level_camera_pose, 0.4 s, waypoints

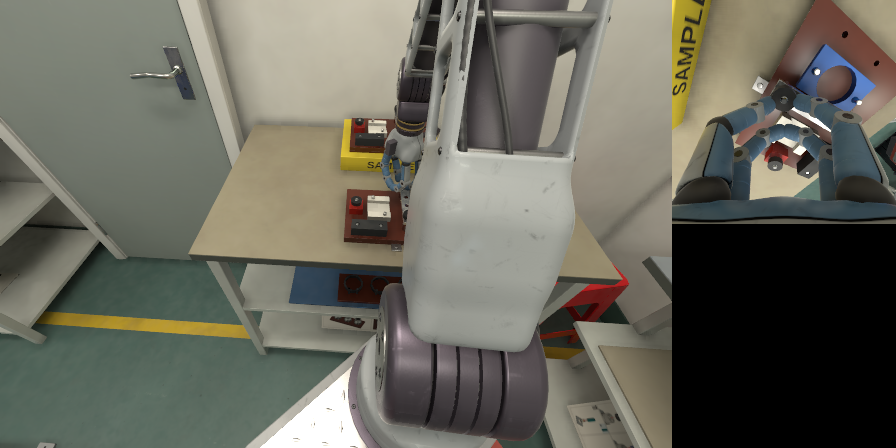R 157 470 566, 0 100 1, 50 1 -87, 18, tips 17 -16 146, 18 18 146, -18 5 142, -18 -5 142. Base. Camera 543, 0 74 67, 100 0 0
R539617392500600501550501413018t500500500i500500500m500500500r500500500 B500500500

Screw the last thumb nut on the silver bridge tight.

R540617393500600501537501407002t502530483i499457473m500472481r500529480
